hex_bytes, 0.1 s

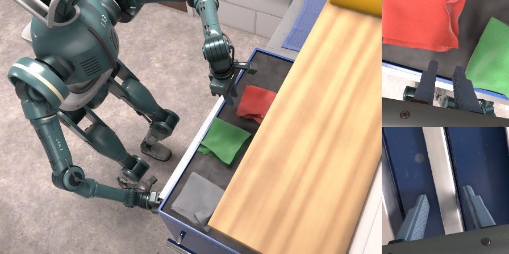R -191 1356 445, 98 0 -18, 0 -100 1, 47. L 17 943 646, 17 98 -7, -42 1 -91, 22. Base. Camera 1417, -10 86 50, 99 12 0

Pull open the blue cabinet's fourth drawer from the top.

80080081F800800800937800800800800800800CC3800800800
